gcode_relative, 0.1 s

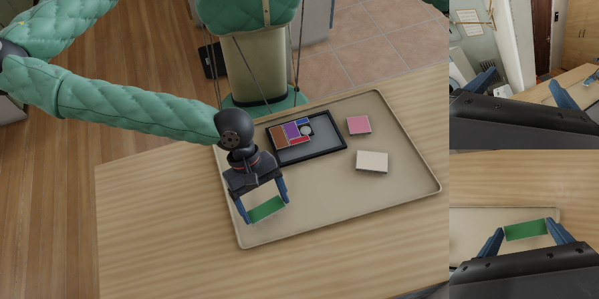R 788 -28 62, 47 20 -86, 39 -92 0, 88. L 573 487 368, 97 -25 -7, -26 -90 -36, 110. Camera 1116 -11 831, -54 -11 -84, 6 98 -17

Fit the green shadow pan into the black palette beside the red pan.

T1 G91 G1 X-18.4 Y11.6 Z2.3 A-0.1 B0.2 C-1.2 S83.4
T2 G91 G1 X-0.2 Y0.2 Z0.0
